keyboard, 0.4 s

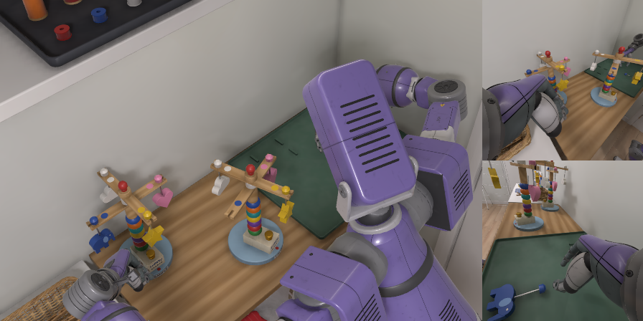R 193 1261 1238, 4 91 -41, -100 0 -10, 20, tips 15 22 124, 15 71 126, 7 43 74, -10 40 66. L -268 1076 684, 47 87 17, 35 0 -94, 0, tips 21 -44 81, 18 -47 124, 6 -44 74, -10 -40 66. Base. Camera 1344, -4 72 69, 100 6 0

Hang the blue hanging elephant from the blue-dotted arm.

R> d2 f10 s7 k2 q17 l1
